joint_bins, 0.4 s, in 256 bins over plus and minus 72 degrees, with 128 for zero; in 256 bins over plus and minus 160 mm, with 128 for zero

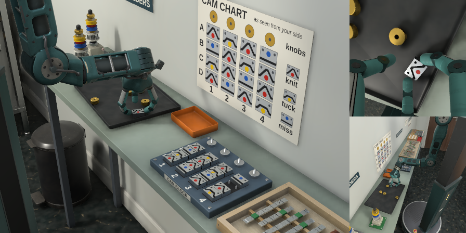R joints -39 -5 88 55 -69 97, 247 289 27, -8 25 -96, 28 -92 -26, 47, tips 0 -31 152, 28 16 152, -27 16 152. Torso joints 824. Base. Camera 462 -976 729, -7 86 -50, 100 7 -1

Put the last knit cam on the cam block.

128 128 126 128 129 127 70 128 131 128 125 126 128 131 127 128 128 128 128 128
